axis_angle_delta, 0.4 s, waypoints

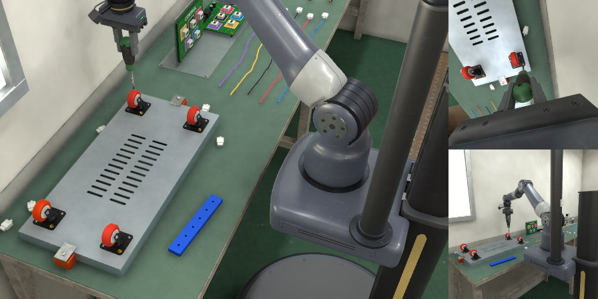R 663 -115 183, 0 0 -100, 100 1 0, 31. Base. Camera -57 944 1049, 27 -66 -70, -92 -39 0

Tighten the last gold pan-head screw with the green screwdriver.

position: -0.2 0.0 0.0; rotation: 0.00 0.00 1.00 52.7; gripper: 2.1
